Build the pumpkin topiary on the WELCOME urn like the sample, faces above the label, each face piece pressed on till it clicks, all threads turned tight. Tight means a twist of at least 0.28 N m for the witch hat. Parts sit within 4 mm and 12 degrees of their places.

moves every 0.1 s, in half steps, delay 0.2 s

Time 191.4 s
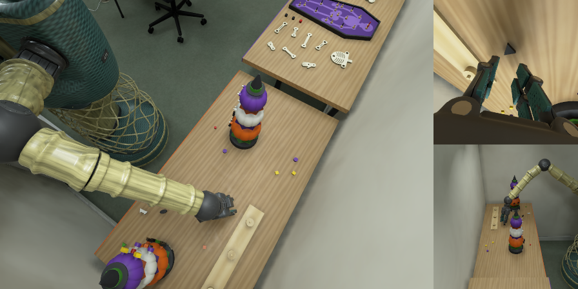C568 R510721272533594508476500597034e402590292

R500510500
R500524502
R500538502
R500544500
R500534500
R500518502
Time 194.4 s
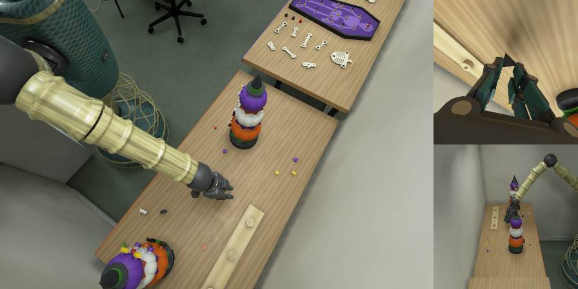C568 R508714286540591492502508600021e408571316

R486492567492546471500
R487494565495546468500
R487496563500544465500e538500624
R486496560501542461500e531506604
R487494561504538460500e522508581
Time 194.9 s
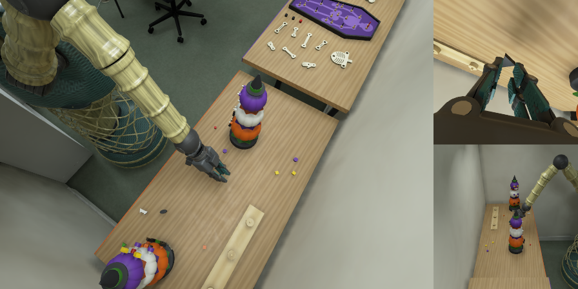C568 R504711303552579467545508589021e422562355

R487492561506536458500e518510562
R487494561506534456500e516512543
R486494558509532455500e516514527
R488496559511530453500
R488494557514526452500
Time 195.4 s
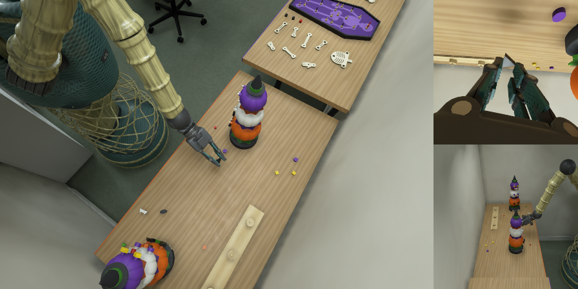C568 R500709319563558448572481567021e428564376

R488494557514524450500
R488496557516524450500
R488496559518522451500
R490494559518518449500
R490496557521516447500
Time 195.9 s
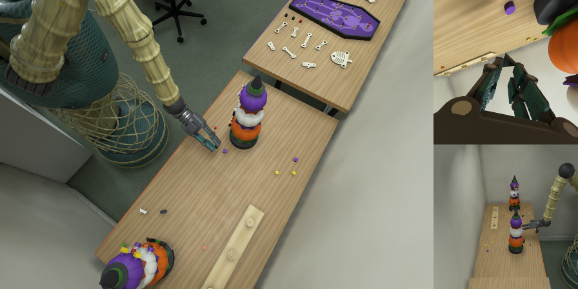C568 R497708335570534437568442544021e433570378

R490496557523516448500e530540503
R492496560523514448500
R495494563522514450500
R504496559522512450500e528538529
R516496553522510452500e525536533
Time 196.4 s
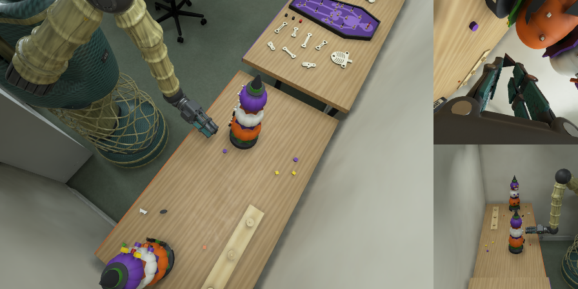C568 R493706349571516431541412522021e440579378

R533496541518506461500
R547498509512504476500
R548500487507500487500
R537500484
R520498493
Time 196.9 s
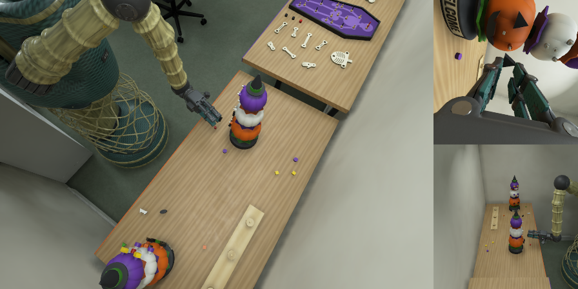C568 R499705362567500426502400502021e446587382

R507498498
hold
hold
hold
R503500497
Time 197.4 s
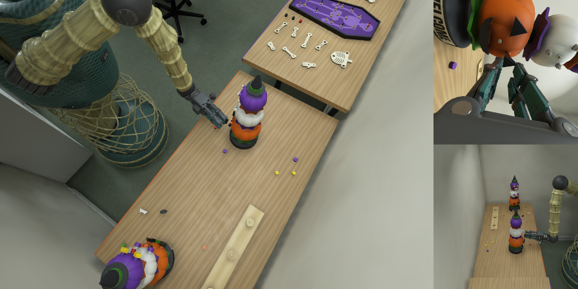C568 R504705359567499426500400500021e447588380

R507500496
R507500496500498498500
R507500496
R507500496
R509500496
R510498494
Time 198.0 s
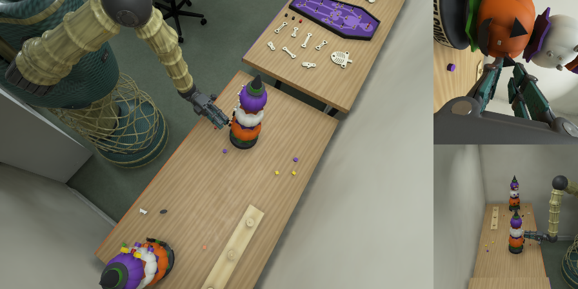C568 R505705358568499427499400500021e447589379

R509498496
R507498498
R500500500500500500500
hold
hold
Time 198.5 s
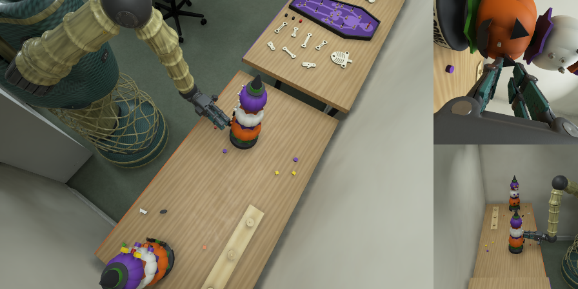C568 R507705358568499427499400500021e447589379

hold
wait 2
R500498500500500500510
R500498502498500500505
hold
R492500506
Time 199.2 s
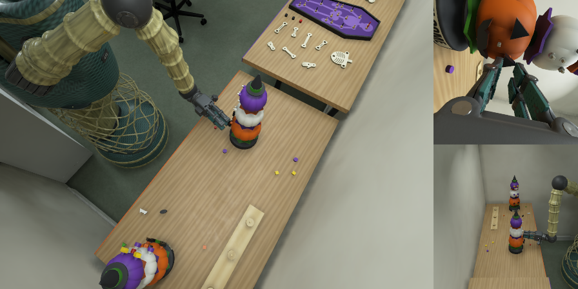C568 R507705357568499427499400500027e447589379

R479500509
R455500516501502504500
R434498519502504511500
R427498495501504523500
R430500458503506538500
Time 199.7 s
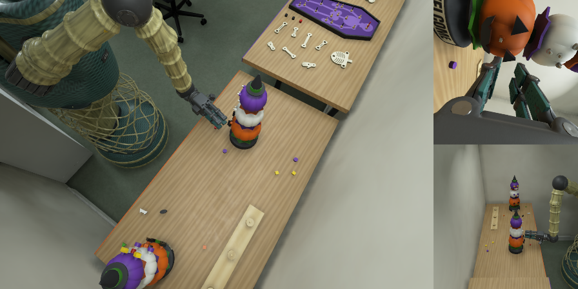C568 R504705359568499427499400501026e446588380

R440500434505506548500
R450502426506504553500
R458504426508500553500
R462504427508498553500
R460506427510496552500e430444432
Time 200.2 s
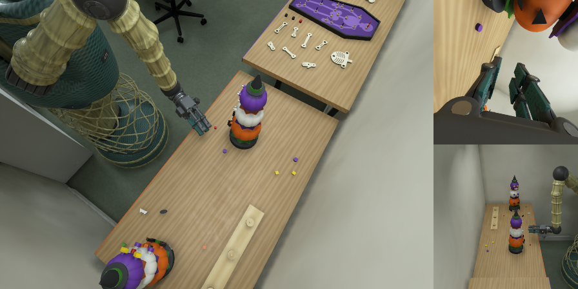C568 R485705349560525424535406497026e436574368

R460508427511494548500
R456510426512492546500
R451512420512492546500
R445516419513492542500
R440518418513492538500
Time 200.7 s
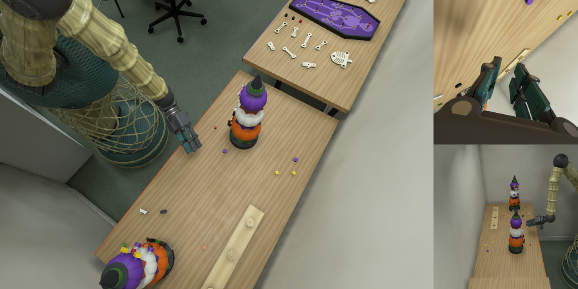C568 R474708329545556430574433493026e418560349

R432520414514492536500
R428520413513492532500
R425520412512494528500
R423520411511494523500
R423516408511494521500
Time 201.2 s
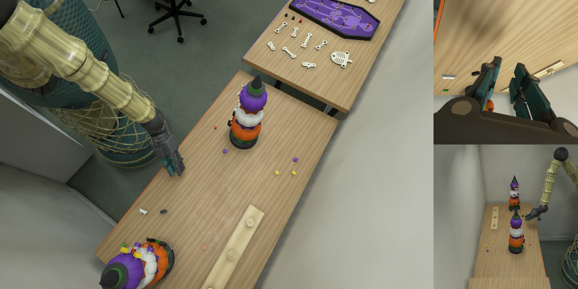C568 R458713308528576441592461493026e402555335

R423512408512496519500
R426504406510496517500
R428498405511496515500
R433494404511496513500
R437490405511496513500
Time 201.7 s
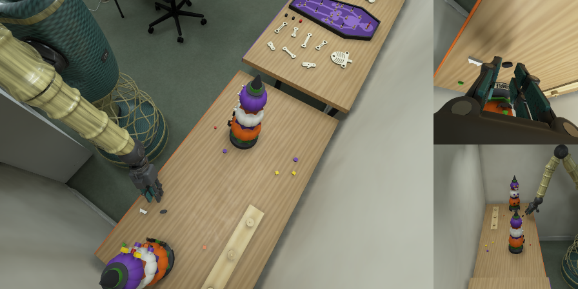C568 R435717281514587452598482496026e393553327

R442488406509496513500
R446486407510494511500
R445490403510494511500e571546513
R442494398510494511500e561554488
R453508413510494511500
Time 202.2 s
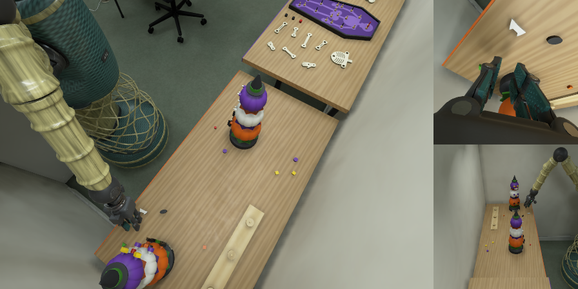C568 R420715257507592462600492499026e405556334

R463524431508494508500
R479532460
R492528484
R499514498500500500500
hold
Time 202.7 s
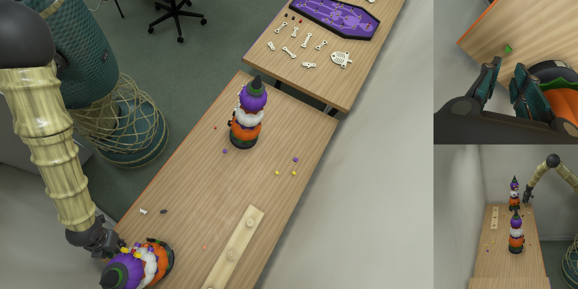C568 R407718234501596472600500504026e413569325

hold
R500512502
R501524502
R500538502
R500544500
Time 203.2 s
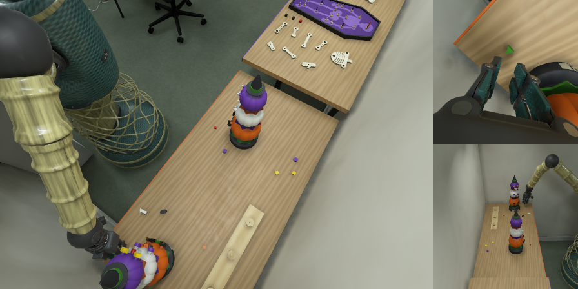C568 R407721233501596472600500504026e413570322

R500534500
R500516502
R499504504
hold
hold
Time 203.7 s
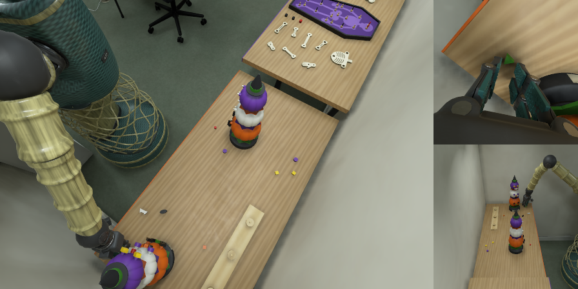C568 R407730233501596472600500504026e411574315

R500500500500500500482
hold
hold
hold
hold
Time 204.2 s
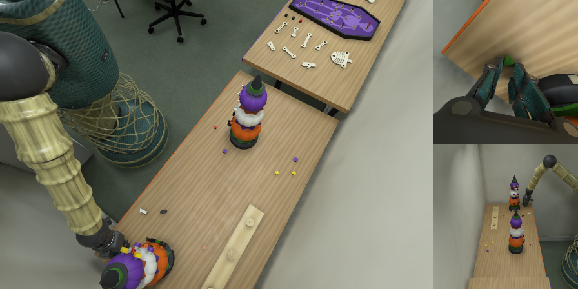C568 R407730233501596472600500504015e410574315

hold
R500484502
R503468505
R512448517502502499500e522480553
R525440535507504496500e525474568
R544450564513508489500e518472570
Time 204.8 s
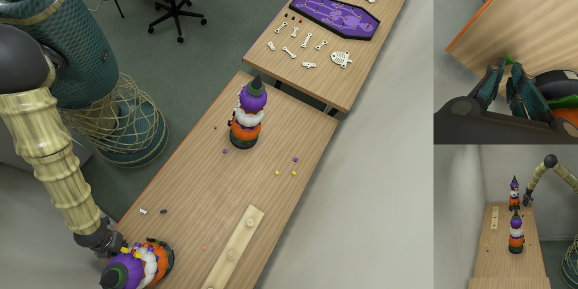C568 R407727234501596472600500504014e411572317

R561468589521512482500
R569486599527516480500
R571498597532518477500
R570504595535520473500e471480491
R567504590540522472500
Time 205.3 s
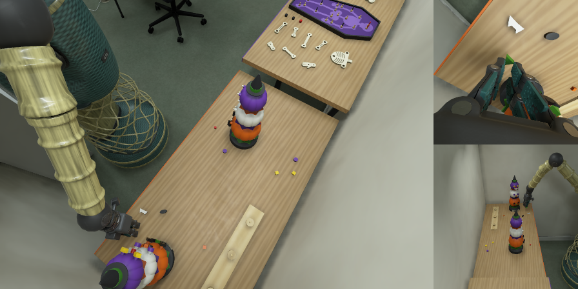C568 R421717254512598488599487492014e414564333

R566504586542522471500
R565506581544522470500
R562504577545524468500e431502418
R562502575545524468500e427510408
R559500572543524467500e424520404
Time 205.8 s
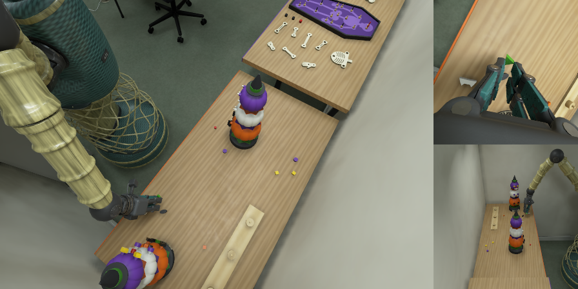C568 R439718277538591517588470464014e404560326

R557500569545524468500e425534400
R559498570545526468500e426546396
R559496570543526467500e430556397
R557494569539526468500e438566401
R556494573538528470500e449578405
